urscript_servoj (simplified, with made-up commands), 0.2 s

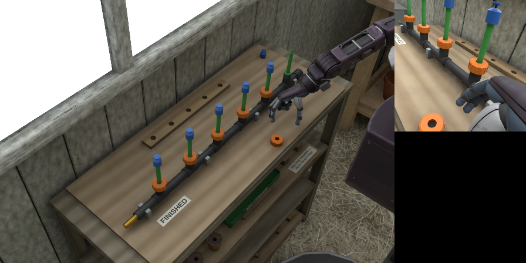R joints 103 63 -121 131 75 -26 51, 381 -78 955, -26 42 -87, 86 52 0, 61, tips 12 3 105, 20 76 105, 5 76 105, -8 34 55, -18 33 50. Torso joints 660. Base. Camera -67 816 1960, 45 -50 -74, -74 -67 1
servoj([1.7898, 1.1053, -2.1129, 2.2909, 1.3163, -0.4524, 0.8854])
rq_move(63)
set_thumb([0.012, 0.003, 0.105])
set_index([0.020, 0.076, 0.105])
set_middle([0.005, 0.076, 0.105])
set_ring([-0.008, 0.034, 0.055])
set_little([-0.018, 0.033, 0.050])
set_torso([0.660])
set_base([0.000, 0.000, 0.0000])

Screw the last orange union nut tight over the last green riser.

servoj([1.6547, 1.0225, -2.0458, 2.2791, 1.0574, -0.4546, 1.1219])
rq_move(62)
set_index([0.020, 0.077, 0.105])
set_ring([-0.008, 0.034, 0.056])
